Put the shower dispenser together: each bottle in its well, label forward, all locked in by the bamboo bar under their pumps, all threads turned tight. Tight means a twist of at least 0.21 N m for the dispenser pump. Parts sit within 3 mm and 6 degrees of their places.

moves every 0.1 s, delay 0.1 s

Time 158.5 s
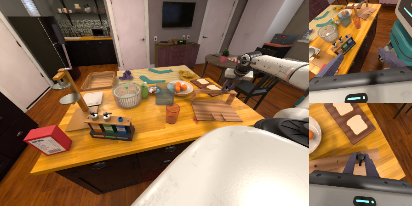C540 R626597407516590540593500464030e615534304 L426549261554566553568503427128e385549166 E458540

R500461500
R500457500
R499457500
R494462498500498500500
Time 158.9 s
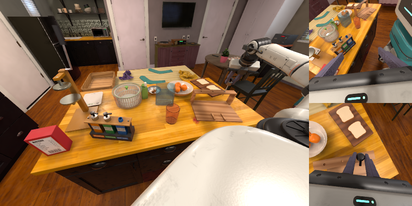C539 R626581407515590540593500464030e614534306 L426549261554566553568503427128e385550166 E458540

R486468494500496500500
R471475488500493500500e503501496
R458481483500490500500e506502490
R452487480500488500500e507501488
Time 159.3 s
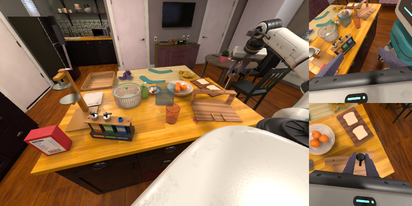C539 R617568403512590542596500472030e615533304 L426549261554566553568503427128e384550166 E458540

R450491478499487500500
R448494478499486501500
R447495479499485501500
R447496479499485501500
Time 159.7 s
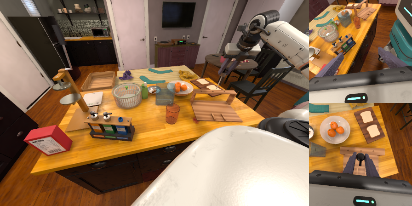C539 R595564394505590543600499491030e617533300 L426549261554566553568503427128e385550166 E458540

R447497479499485501500e499505503
R447497479500484501500
R446497479500484501500
R447498478499484501500
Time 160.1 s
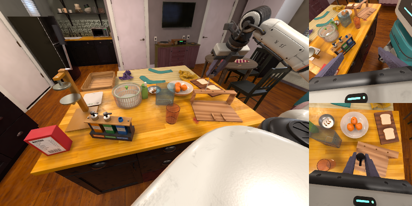C540 R573562384495590543599499514030e616534301 L426549261554566553568503427128e385550166 E458540

R447498478499484501500
R447498479499484500500
R447498479500484500500
R448498479500485501500
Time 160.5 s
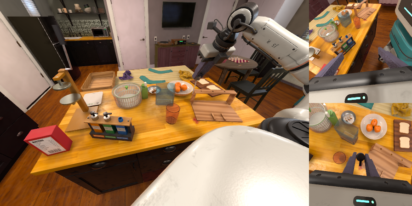C539 R550561375485590540593499537030e612534308 L426549261554566553568503427128e385550166 E458540

R449498479500486501500
R448498479499487501500
R448498479499488500500
R449498479500489500500
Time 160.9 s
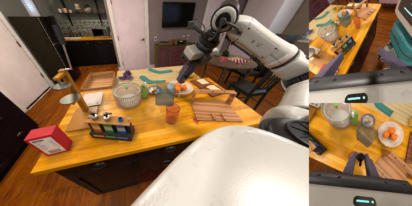C539 R527560365476590536584500555030e603535320 L426549261554566553568503427128e385550166 E458540

R449498479500491501500
R449498479500492501500
R449498479500493500500e459499528 Le500500499
R449499479500495500500
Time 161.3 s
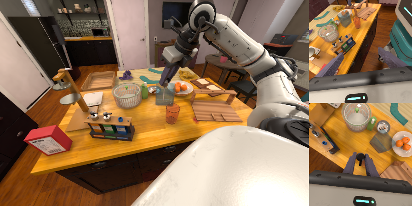C539 R505559356472590533575500566030e586536333 L426549261553566553568503427128e384550166 E458540

R449498479500496501500
R450499479
R450499479500499500500e448492515
R450501479500499500500e453486510
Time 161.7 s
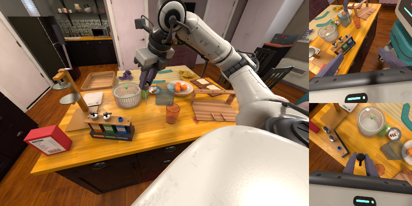C539 R483558347470590531572500569030e564533341 L426549261553566553568503427128e384550166 E458540

R450503480e454488506
R453509481500499501500e455495503
R458515482
R471517488500499501500
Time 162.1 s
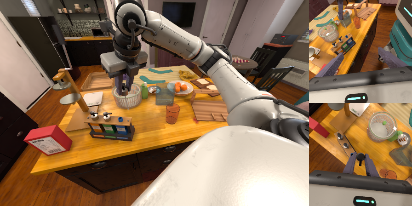C539 R462561338470590531572500570030e544530343 L426549261554566553568503427128e385549166 E458540

R486516494
R496509499
hold
hold
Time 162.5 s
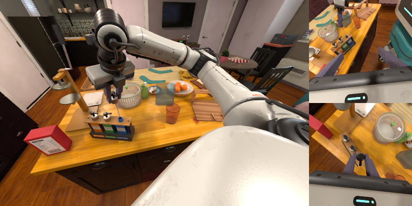C540 R456566335469590531571500570030e541532342 L426549261554566553568503427128e384549166 E458540

hold
R501506498
R501514498
R501525499
